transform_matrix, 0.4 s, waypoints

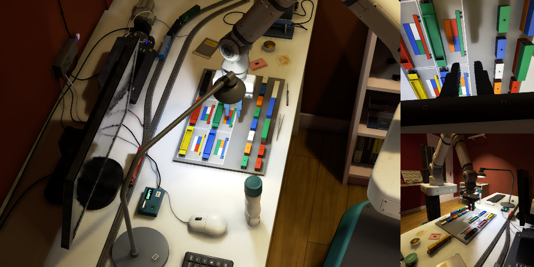R 586 36 69, -2 12 -99, -98 -21 -1, 20. Base. Camera 68 1209 1421, 31 -59 -75, -90 -43 -4
matrix: 0.207 -0.978 -0.020 0.586 -0.971 -0.208 0.119 0.036 -0.121 -0.005 -0.993 0.069; gripper: 0.020
base: 0.000 0.000 0.000

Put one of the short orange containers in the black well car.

matrix: 0.208 -0.978 -0.005 0.549 -0.978 -0.208 0.004 -0.075 -0.005 0.004 -1.000 0.044
